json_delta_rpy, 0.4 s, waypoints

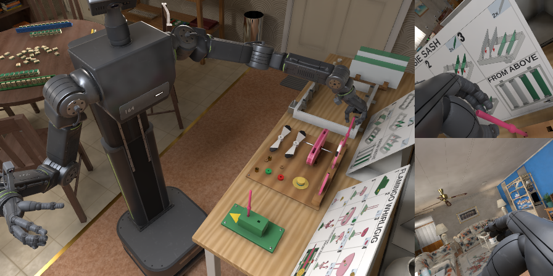R 345 -408 385, 67 70 -24, 73 -58 35, 81, tips 13 -10 103, 18 89 104, 3 90 105, -11 90 102, -24 88 86. L 577 611 174, 0 0 -100, -84 -54 0, 20, tips 13 -23 105, 20 -56 106, 6 -56 106, -8 -34 55, -18 -33 50. Base. Camera 868 -386 981, -54 47 -70, 69 73 -4

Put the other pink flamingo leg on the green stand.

{"right": {"position": {"x": -0.3, "y": -0.2, "z": 0.0}, "rotation": {"roll": 0.0, "pitch": -0.1, "yaw": 0.0}}, "left": {"position": {"x": -0.4, "y": -0.3, "z": -6.2}, "rotation": {"roll": 0.1, "pitch": -0.1, "yaw": 0.0}, "grip": 0.26, "thumb": {"thumb_x": -0.3, "thumb_y": 0.2, "thumb_z": 0.3}, "index": {"index_x": 0.0, "index_y": -0.1, "index_z": 0.1}, "middle": {"middle_x": 0.0, "middle_y": 0.3, "middle_z": 0.1}, "little": {"little_x": 0.1, "little_y": 0.2, "little_z": -0.1}}}
